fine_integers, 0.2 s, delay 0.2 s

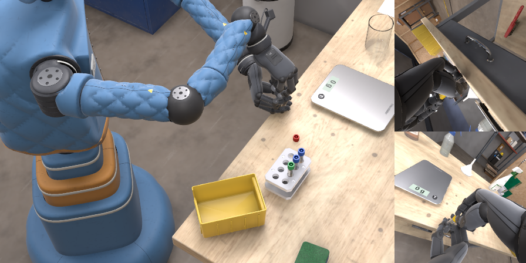R 645 -229 90, 5 0 -100, 58 -81 3, 0, tips 18 44 121, 24 58 124, 6 56 125, -14 42 56. L 658 -230 22, 85 -49 -20, 52 83 19, 0, tips 25 -44 121, 25 -58 122, 6 -33 81, -13 -47 116. Camera 314 -1375 1409, 5 62 -78, 98 -17 -7
64490,-22914,8983,29737,9500,770,0,1821,4369,12078,2449,5787,12388,560,5615,12452,-1352,4239,5633,65831,-22967,2221,6253,16640,-2333,0,2463,-4439,12105,2458,-5835,12248,560,-3255,8087,-1266,-4702,11641

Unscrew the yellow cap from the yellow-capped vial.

63749,-22935,6455,29313,11077,14,0,1964,5914,11387,2332,4732,12032,560,4472,11874,-1350,4242,5624,66814,-22955,2268,6092,16816,-2269,19,2591,-6063,11327,2373,-4764,11828,560,-3694,9238,-1177,-3931,11151
